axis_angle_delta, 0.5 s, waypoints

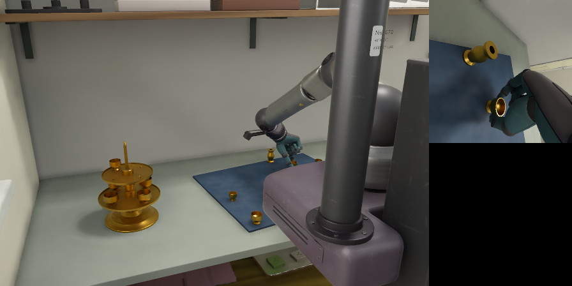R 690 -232 33, -28 -31 -91, 73 -68 0, 16, tips 15 25 124, 16 67 125, 7 44 67, -9 40 60, -21 40 54. Base. Camera -417 456 569, 89 -31 -34, -33 -94 -1

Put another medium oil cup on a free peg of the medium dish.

position: -1.9 4.4 5.7; rotation: 0.00 0.12 0.99 4.6; gripper: 0.1; thumb: 0.1 1.0 -0.2; index: 0.1 -1.0 -0.2; middle: 0.0 0.1 -0.4; ring: 0.0 0.1 -0.2; little: 0.0 0.1 -0.2
base: 0.0 0.0 0.0
